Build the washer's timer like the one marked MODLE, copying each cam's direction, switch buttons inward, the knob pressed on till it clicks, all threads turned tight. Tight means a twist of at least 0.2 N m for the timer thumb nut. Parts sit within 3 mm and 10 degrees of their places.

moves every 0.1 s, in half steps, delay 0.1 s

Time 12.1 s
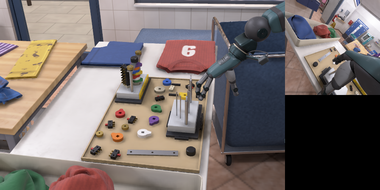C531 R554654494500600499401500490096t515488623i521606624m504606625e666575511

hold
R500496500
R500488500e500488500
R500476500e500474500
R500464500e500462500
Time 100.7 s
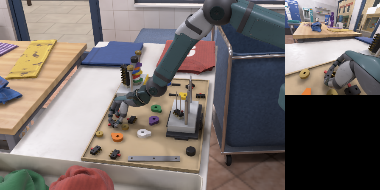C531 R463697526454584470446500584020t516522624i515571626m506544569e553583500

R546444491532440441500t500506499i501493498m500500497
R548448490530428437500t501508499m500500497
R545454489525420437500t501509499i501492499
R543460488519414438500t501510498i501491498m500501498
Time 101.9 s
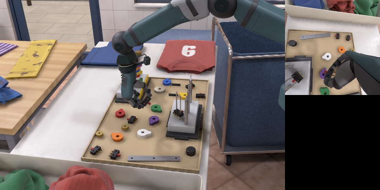C531 R495672522559574533447566447020t515522624i515571625m506545563e554579497

R561468491452414459500
R566468492445418462500
R571466494438424467500
R576466496435434469500
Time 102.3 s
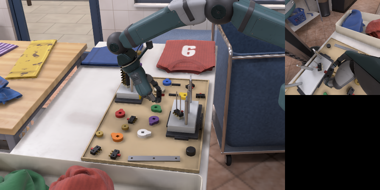C531 R508666521553572546510548413020t515522624i515571625m506545563e552582497

R568474497442448475500
R553488497455466482500
R536498498471482488500
R521502498486492493500t501508499i501492499
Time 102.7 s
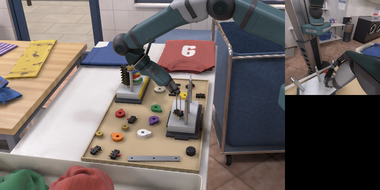C531 R521661520549580534549507413020t515522624i515571625m506545563e554580498

R508502499495496498500t500505499i500495499
Rt500504499i500496499m500500501
Rm500499502
Rm500499503
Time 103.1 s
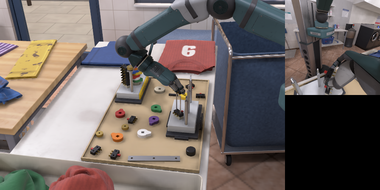C531 R524661519550581531553500415021t515522624i515571625m506545563e554579499

hold
hold
R501500502497498499500
R501502502494496500500
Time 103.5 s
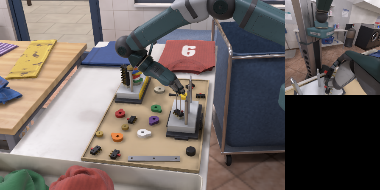C531 R524661519550581531553500415021t515522624i515571625m506544566e554580499

R498508501492494501500
R498512501492492501500
R500520500
R500530500498498501500
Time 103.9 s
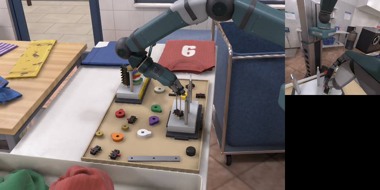C531 R524663520548583528556496418021t515522624i515571625m506544566e554581499

R500536500
R500540500
R500552500
R500562500
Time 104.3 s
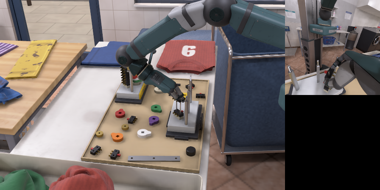C531 R524671520548583528557495418021t515522624i515571625m506544566e552585500

R500560500
R500546500
R502524499
R500508500
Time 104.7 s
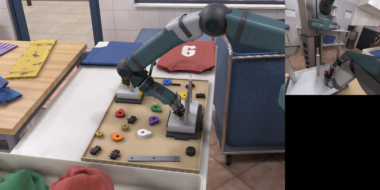C531 R524682520548583528557495418021t515522624i515571625m506544566e550593501

hold
hold
Rt500503500i500496500m500500501
Rt500501500i500499500m500500501
Rt500499500i500501500m500500499
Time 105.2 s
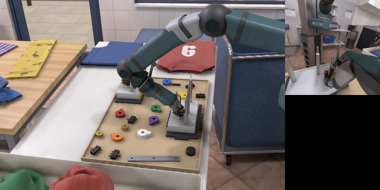C531 R523682520548583528557496418021t515522624i515571625m506544566e550593501

Rt500497500i500503500m500500499
Rt500495500i500504500
Rt500496500
Ri500503500m500500503
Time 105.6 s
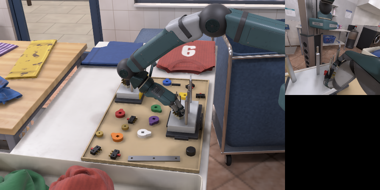C531 R523683520548583528557496418025t515519624i514574625m506544566e550593501

Rm500500506
Rt500499500m500500506
Ri501501500m500500505
Rm500500503
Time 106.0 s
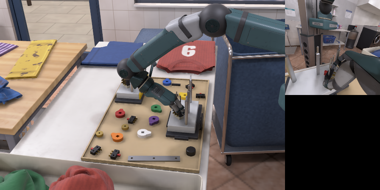C531 R524683520548583528557495418028t515517624i514577625m506544571e550593501

hold
R500494500m500500501
R500470500
R500440500
